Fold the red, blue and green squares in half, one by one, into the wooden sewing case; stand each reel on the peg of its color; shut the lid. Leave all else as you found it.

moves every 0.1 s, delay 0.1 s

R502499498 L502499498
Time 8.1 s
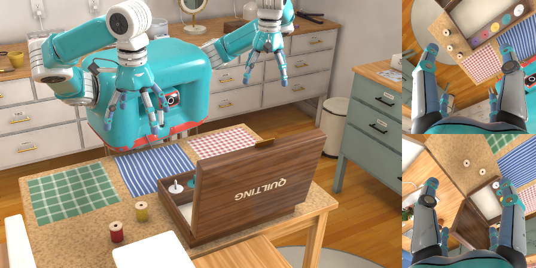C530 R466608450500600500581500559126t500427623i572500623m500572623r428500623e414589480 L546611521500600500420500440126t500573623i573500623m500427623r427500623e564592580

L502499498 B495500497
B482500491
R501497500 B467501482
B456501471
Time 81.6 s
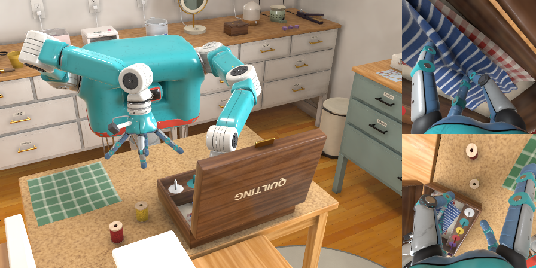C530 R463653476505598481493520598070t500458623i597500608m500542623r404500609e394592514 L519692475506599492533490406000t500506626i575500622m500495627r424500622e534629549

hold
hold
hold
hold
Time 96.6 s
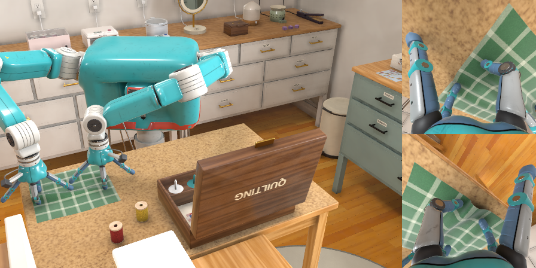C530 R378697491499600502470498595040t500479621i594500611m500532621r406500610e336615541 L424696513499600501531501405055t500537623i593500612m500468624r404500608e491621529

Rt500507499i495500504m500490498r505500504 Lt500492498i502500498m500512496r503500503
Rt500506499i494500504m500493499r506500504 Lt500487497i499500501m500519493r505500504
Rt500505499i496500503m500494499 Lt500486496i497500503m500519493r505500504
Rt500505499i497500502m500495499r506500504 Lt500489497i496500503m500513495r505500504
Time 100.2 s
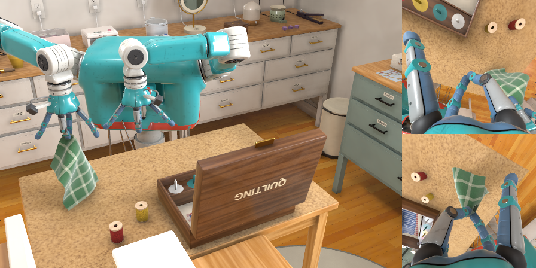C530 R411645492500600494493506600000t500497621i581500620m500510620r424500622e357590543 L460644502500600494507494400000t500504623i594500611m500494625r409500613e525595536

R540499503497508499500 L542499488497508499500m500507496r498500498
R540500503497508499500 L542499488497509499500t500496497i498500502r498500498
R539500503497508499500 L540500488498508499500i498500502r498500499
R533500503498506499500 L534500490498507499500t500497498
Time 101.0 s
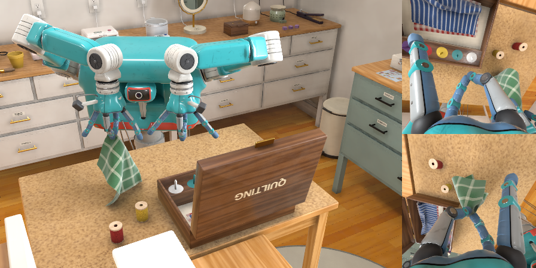C530 R439645493500599488513512598000t500497621i581500620m500510620r424500622e380589541 L489645493500599487487487402000t500504623i591500613m500495624r409500613e547599541

Lm500506497r502500502
Rt500509494 Lr502500501
Lt500498498r500500499
Lr499500499
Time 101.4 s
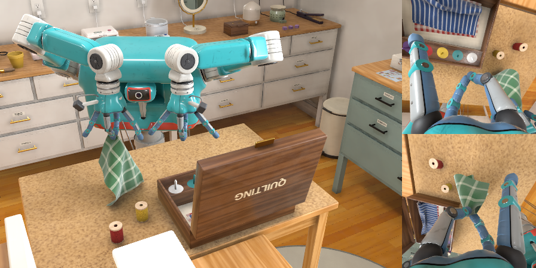C530 R439646493501599488513512598000t500497621i581500620m500510620r424500622e380589541 L489645493501599487487487402000t500504623i591500613m500494624r411500615e547599541

L499499501r502500501
Lm500505497r503500502
R500498501
hold
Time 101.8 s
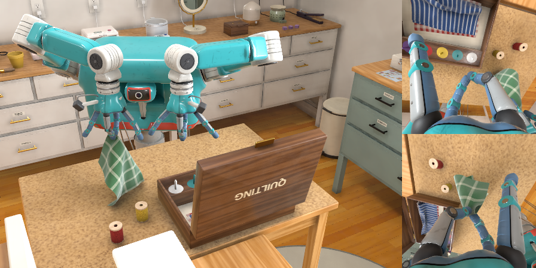C530 R439646493501599488513512598000t500497621i581500620m500510620r424500622e380589541 L489645493501599487487487402000t500505622i591500613m500495623r412500615e547599541

hold
hold
hold
hold
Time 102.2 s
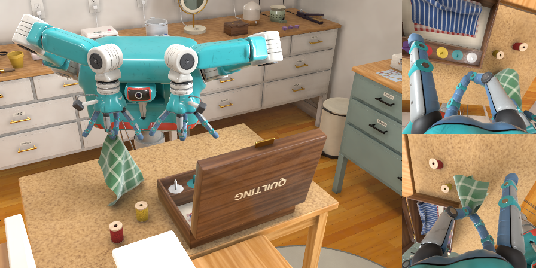C530 R439645493501599488513512598000t500497621i581500620m500510620r424500622e380589541 L489645493501599487487487402000t500505622i591500613m500495623r413500616e547599541

hold
Lt500498499
Lm500504498
hold
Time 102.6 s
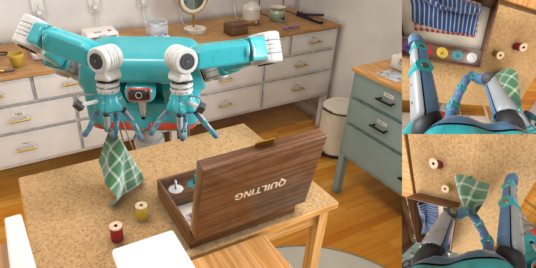C530 R439645493501599488513512598000t500497621i581500620m500510620r424500622e380589541 L489645493501599487487488402000t500505622i591500613m500495623r413500616e547599541

hold
Lm500504497
hold
hold
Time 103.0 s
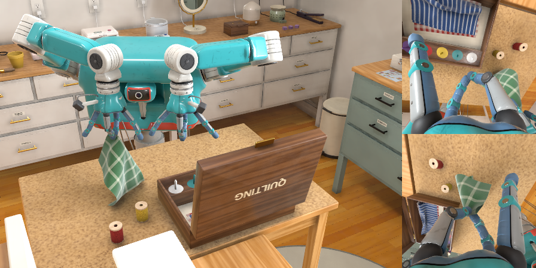C530 R439645493501599488513512598000t500497621i581500620m500510620r424500622e380589541 L489645493501599487487488402000t500505622i591500613m500495623r413500616e547599541

Lm500504498
hold
hold
hold
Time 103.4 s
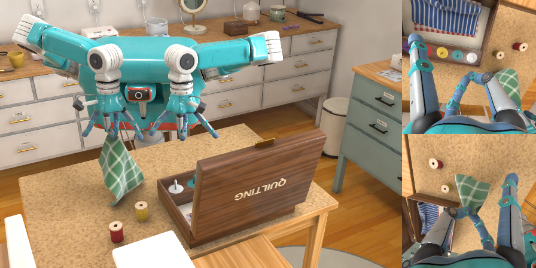C530 R439645493501599488513512598000t500497621i581500620m500510620r424500622e380589541 L489645493501599487487487402000t500505622i591500613m500494623r413500616e547599541

hold
hold
hold
hold
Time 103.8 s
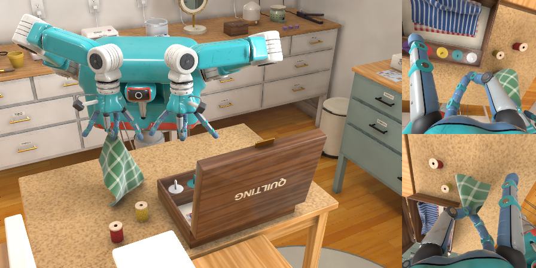C530 R439645493501599488513512598000t500497621i581500620m500510620r424500622e380589541 L489645493501599487487487402000t500505622i591500613m500494623r413500616e547599541

hold
hold
R499493503 L499498508501500504500
R498487506501499501500 L498498515502500509500t500506501i501500499m500496500r498500499
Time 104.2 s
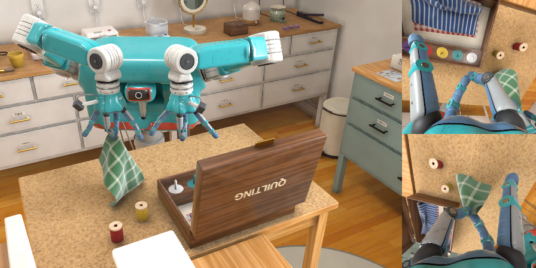C530 R439645493501599488513512598000t500497621i582500620m500510620r424500622e380589541 L489645493501599487487487402000t500505622i591500613m500494623r413500616e547599541

R498482508501498501500 L498498520502499513500t500522502i504500497m500479502r494500496
R498480509501498500500 L497499523502498514500t500529501i506500495m500469501r492500494
R497479509501498500500 L496498524503498515500t500525499m500471500r493500494
R496479509501498501500 L496499524503499515500t500516499i503500497r495500496
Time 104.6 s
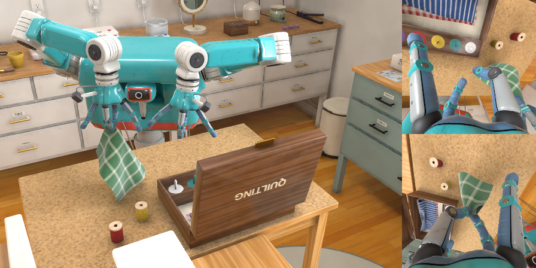C530 R439639496500599489510511599000t500497621i582500620m500510620r424500622e379586543 L487645500484598490490488401031t500523624i592500612m500479624r409500612e555601545

R497480509501498501500 L497499523503499516500t500507499i502500498m500492499
R498481509 L496500522503499516500i501500499
R497483510501499500500 L495502520503499515500
R496484510502499500500 L494504518503499515500t500499500
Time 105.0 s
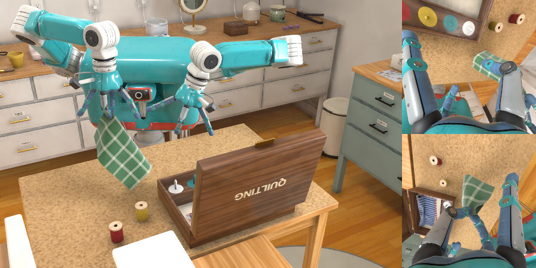C530 R437631499500600491508509599000t500497621i582500620m500510620r424500622e378583545 L485645510462592493495490401063t500538623i596500609m500462623r403500608e566605551

R495487511 L493505515502499516500e517510514
R496490512501499500500 L493507513502500515500m500501500
R496492513501499500500 L491509512502500515500t500499501
R495492513502500500500 L490511510502500516500
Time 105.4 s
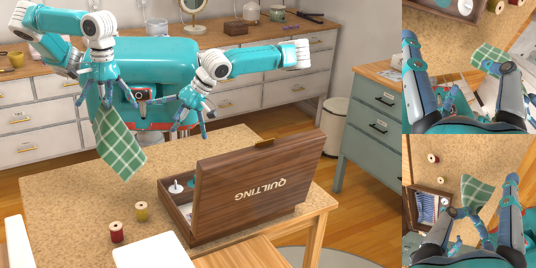C530 R435626503500600493506507600000t500497621i582500619m500510620r424500622e376581547 L481647516443582495498493400062t500538623i596500608m500462623r403500608e573609557

R495493513e494493507 L490512509502501516500m500501500
R495494513501500500500 L491512509502501515500
R495494514502500500500 L490512510502501515500
R495493514 L490512510502500516500
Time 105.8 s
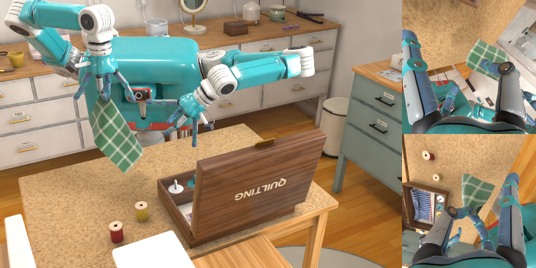C530 R433624509500600495506505600000t500497621i582500619m500510620r424500622e373578550 L477653520425567498498495400060t500537624i596500608m500463623r404500608e578617560

R495493513 L490512509502500516500
R495493513502500500500 L490511509501500515500
R495493513 L490512509501501515500
R495494513 L490512509502501515500
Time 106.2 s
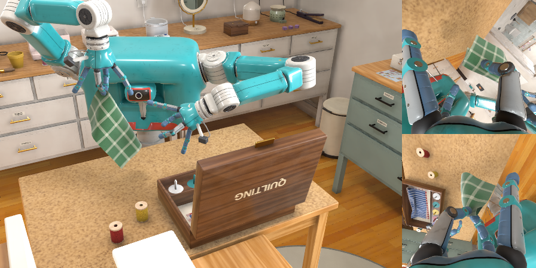C530 R431621514500600497506503600000t500497621i582500619m500510620r424500622e369576552 L472658524412548500499497400060t500537624i596500608m500463623r404500608e581626561

R495494514501500500500 L490512509502500516500
R495493514502500500500 L490511509502500515500
R496494511 L491510508502500513500
R497496508501500501500 L493507506501500510500
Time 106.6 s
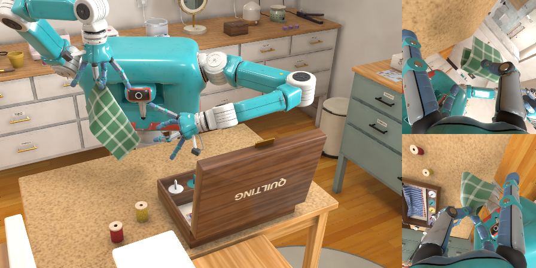C530 R429619520500600499506501600000t500497621i582500619m500510620r424500622e366575554 L467663527404527501498500400060t500537624i596500608m500463623r404500608e582642561

R498497505 L497504504
L499500502500500502500
hold
hold
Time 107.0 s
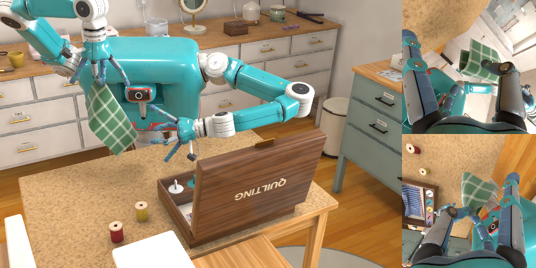C530 R428618522499600500507500600000t500497621i583500619m500510620r424500622e365574555 L465665529402517502498500400060t500537624i596500608m500463623r404500608e581650562

hold
hold
hold
hold
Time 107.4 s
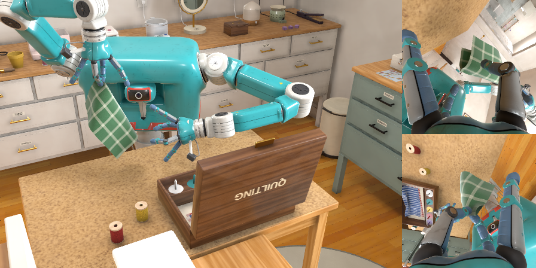C530 R428618522499600500506500600000t500497621i583500619m500510620r424500622e365574555 L465665529401517502498500400060t500537624i596500608m500463623r404500608e581650562

hold
hold
hold
hold
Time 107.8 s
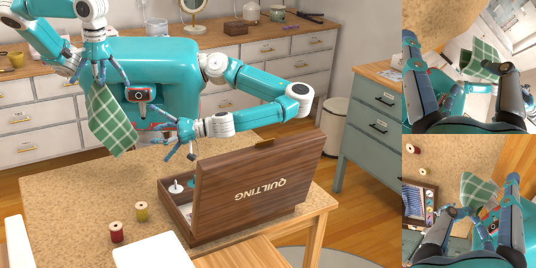C530 R428618522499600500506500600000t500497621i583500619m500510620r424500622e365574555 L465665529401517502498500400060t500537624i596500608m500463623r404500608e581650562

hold
hold
hold
hold
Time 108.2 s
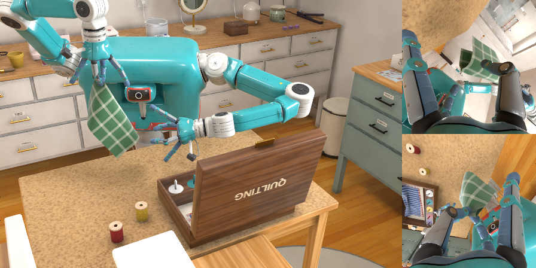C530 R428618522499600500506500600000t500497621i583500619m500510620r424500622e365574555 L465665529402517502498500400060t500537624i596500608m500463623r404500608e581650562

hold
hold
hold
hold
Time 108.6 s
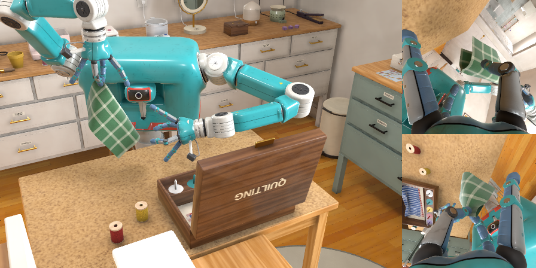C530 R428618522499600500506500600000t500497621i583500619m500510620r424500622e365574555 L465665529402517502498500400060t500537624i596500608m500463623r404500608e581650562

hold
hold
hold
hold
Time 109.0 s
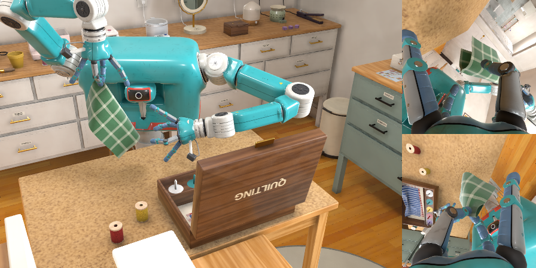C530 R428618522499600500506500600000t500497621i583500619m500510620r424500622e365574555 L465665529402517502498500400060t500537624i596500608m500463623r404500608e581650562

hold
hold
hold
hold
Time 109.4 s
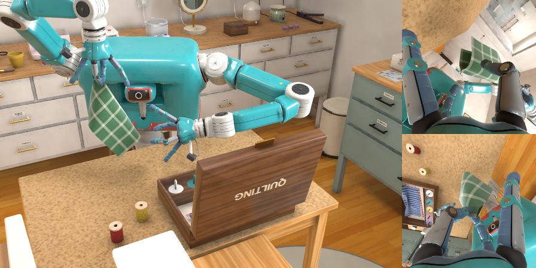C530 R428618522499600500506500600000t500497621i583500619m500510620r424500622e365574555 L465665529402517502498500400060t500537624i596500608m500463623r404500608e581650562

hold
hold
hold
hold
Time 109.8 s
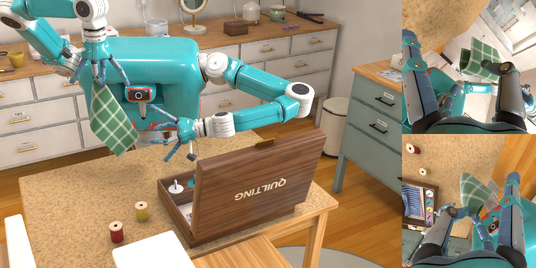C530 R428618522499600500506500600000t500497621i583500619m500510620r424500622e365574555 L465665529402517502498500400060t500537624i596500608m500463623r404500608e581650562

hold
hold
hold
hold
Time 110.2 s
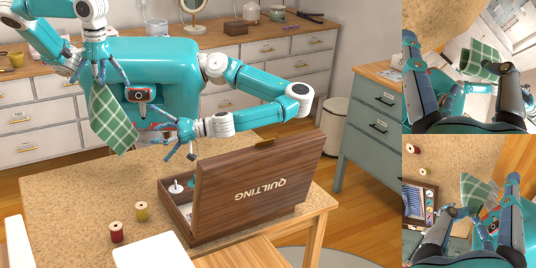C530 R428618522499600500506500600000t500497621i583500619m500510620r424500622e365574555 L465665529402517502498500400060t500537624i596500608m500463623r404500608e581650562

hold
hold
hold
hold
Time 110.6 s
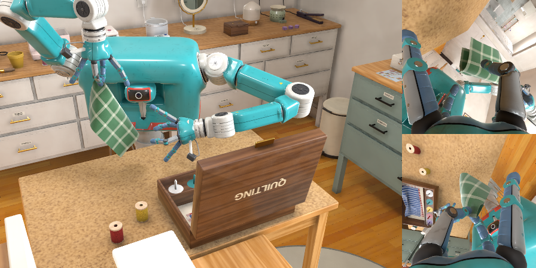C530 R428618522499600500506500600000t500497621i583500619m500510620r424500622e365574555 L465665529402517502498500400060t500537624i596500608m500463623r404500608e581650562

hold
hold
hold
hold
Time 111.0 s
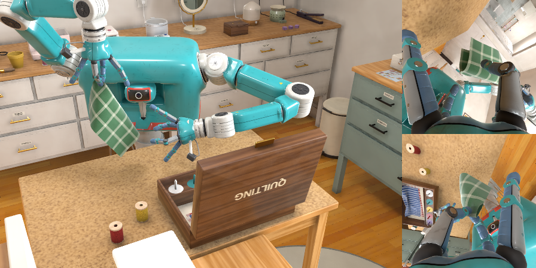C530 R428618522499600500506500600000t500497621i583500619m500510620r424500622e365574555 L465665529402517502498500400060t500537624i596500608m500463623r404500608e581650562

hold
hold
hold
hold
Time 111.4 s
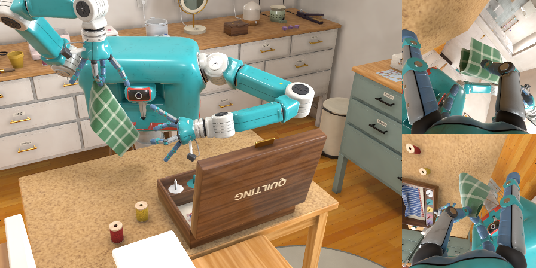C530 R428618522499600500506500600000t500497621i583500619m500510620r424500622e365574555 L465665529402517502498500400060t500537624i596500608m500463623r404500608e581650562

hold
R500498503500503499500
R500498504500506499500
R500499504500508500500
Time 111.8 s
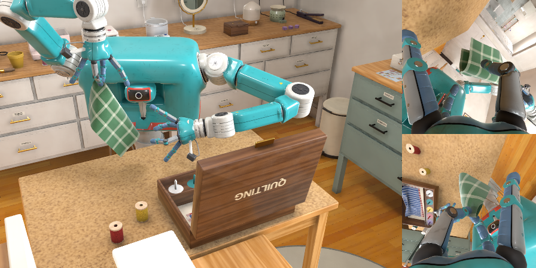C530 R428618522500600500508500600000t500497621i583500619m500510620r424500622e365574555 L465665529401517502498500400060t500537624i596500608m500463623r404500608e581650562

R500499504500509500500
R500499505500509500500
R499499505500509500500
R499499505500509500500
